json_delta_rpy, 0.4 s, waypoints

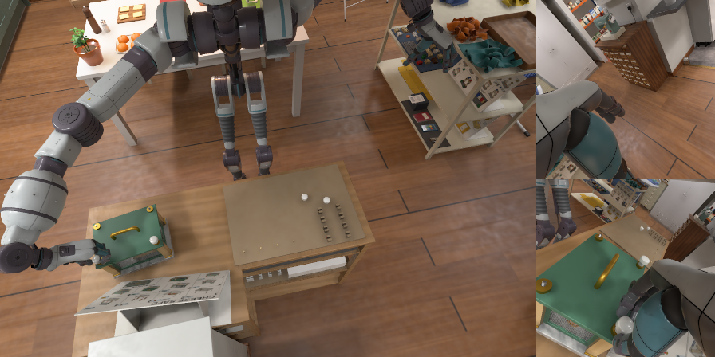R 793 -537 183, -1 0 -100, -24 97 0, 23, tips 21 33 153, 33 77 155, 9 76 155. L 267 740 409, 0 1 -100, -38 -92 -1, 119, tips 22 14 152, 30 -130 154, 6 -130 154. Base. Camera 1173 57 1210, -52 3 -86, 12 99 -4

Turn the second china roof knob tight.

{"right": {"position": {"x": 0.1, "y": -1.6, "z": -0.2}, "rotation": {"roll": -0.4, "pitch": -0.4, "yaw": -37.1}, "grip": 0.05, "thumb": {"thumb_x": 1.0, "thumb_y": 8.9, "thumb_z": -2.0}, "index": {"index_x": -0.4, "index_y": -4.1, "index_z": -1.4}, "middle": {"middle_x": -1.0, "middle_y": -4.4, "middle_z": -2.0}}, "left": {"position": {"x": -0.1, "y": -1.6, "z": 0.3}, "rotation": {"roll": -0.1, "pitch": -0.2, "yaw": -0.1}}}
